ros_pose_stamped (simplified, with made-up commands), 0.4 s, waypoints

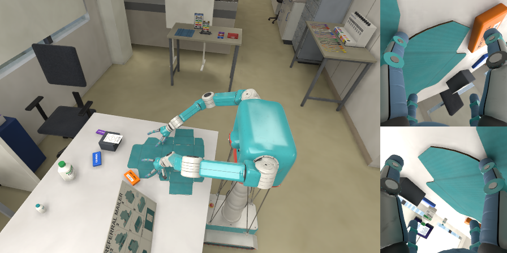R 645 -189 941, 69 15 -70, -21 98 1, 126, tips 0 -73 123, 67 0 125, 0 72 123, -72 0 123. L 626 59 940, 69 -14 -71, 21 98 1, 126, tips 0 73 123, 67 0 125, 0 -73 123, -73 0 123. Base. Camera 325 803 2097, 6 -70 -71, -99 -10 2
right_pose: {position: {x: 0.6452, y: -0.1888, z: 0.9411}, orientation: {x: -0.097, y: 0.918, z: 0.043, w: 0.382}}
right_gripper: {position: 0.1261}
right_thumb: {thumb_x: 0.0000, thumb_y: -0.0726, thumb_z: 0.1232}
right_index: {index_x: 0.0672, index_y: 0.0000, index_z: 0.1253}
right_middle: {middle_x: 0.0000, middle_y: 0.0724, middle_z: 0.1233}
right_ring: {ring_x: -0.0724, ring_y: 0.0000, ring_z: 0.1233}
left_pose: {position: {x: 0.6259, y: 0.0594, z: 0.9397}, orientation: {x: 0.097, y: 0.920, z: -0.037, w: 0.377}}
left_gripper: {position: 0.1261}
left_thumb: {thumb_x: 0.0000, thumb_y: 0.0726, thumb_z: 0.1232}
left_index: {index_x: 0.0670, index_y: 0.0000, index_z: 0.1255}
left_middle: {middle_x: 0.0000, middle_y: -0.0728, middle_z: 0.1231}
left_ring: {ring_x: -0.0728, ring_y: 0.0000, ring_z: 0.1231}
base: {forward: 0.0000, left: 0.0000, turn_left: 0.000}

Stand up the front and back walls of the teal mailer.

right_pose: {position: {x: 0.5812, y: -0.1717, z: 0.9394}, orientation: {x: -0.095, y: 0.919, z: 0.044, w: 0.381}}
right_thumb: {thumb_x: 0.0000, thumb_y: -0.0725, thumb_z: 0.1232}
right_index: {index_x: 0.0786, index_y: 0.0000, index_z: 0.1207}
right_middle: {middle_x: 0.0000, middle_y: 0.0723, middle_z: 0.1233}
right_ring: {ring_x: -0.0723, ring_y: 0.0000, ring_z: 0.1233}
left_pose: {position: {x: 0.5873, y: 0.0772, z: 0.9379}, orientation: {x: 0.097, y: 0.920, z: -0.037, w: 0.377}}
left_thumb: {thumb_x: 0.0000, thumb_y: 0.0727, thumb_z: 0.1231}
left_index: {index_x: 0.0794, index_y: 0.0000, index_z: 0.1203}
